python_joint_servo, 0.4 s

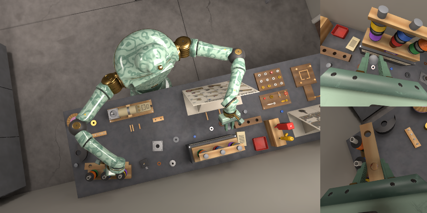R joints 137 59 -126 90 128 -132 10, 498 -516 204, -10 -54 -84, -88 45 -18, 39. L joints 117 51 -93 98 96 -78 -115, 649 251 255, 66 -11 -74, -16 -99 0, 26. Torso joints 261. Base. Camera 459 -126 1405, -10 6 -99, 47 88 1
right.servo_j([2.384, 1.033, -2.198, 1.567, 2.236, -2.304, 0.175])
right.gripper.move(0.039)
left.servo_j([2.051, 0.885, -1.616, 1.710, 1.683, -1.359, -2.016])
left.gripper.move(0.026)
torso.move(0.261)
base.move(0.000, 0.000, 0.000)

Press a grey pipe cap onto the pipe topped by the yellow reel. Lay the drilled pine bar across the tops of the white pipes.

right.servo_j([2.385, 1.032, -2.199, 1.568, 2.237, -2.305, 0.176])
right.gripper.move(0.029)
left.servo_j([2.199, 0.776, -1.649, 1.823, 1.733, -1.576, -1.603])
left.gripper.move(0.001)
